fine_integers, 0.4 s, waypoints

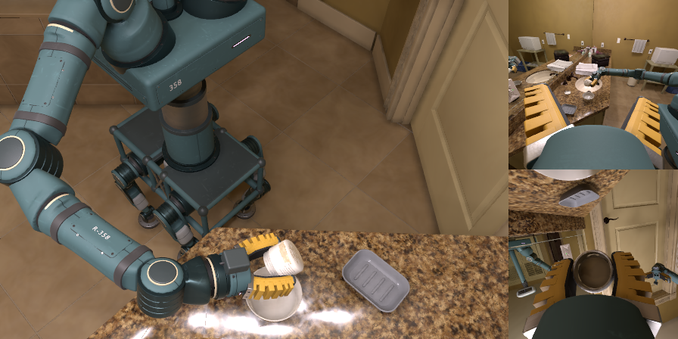R 659 -294 175, 45 86 -24, -88 47 0, 49. L 543 194 469, 18 -98 -7, -98 -18 -10, 87. Camera 834 -550 890, -39 42 -82, 72 70 2
65938,-29386,17522,-9706,16155,7618,4938,54294,19443,46930,13563,-12509,13790,8696

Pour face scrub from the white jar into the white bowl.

65755,-29356,28853,-9870,16297,7511,4046,54013,19528,47015,13549,-12517,13812,8702
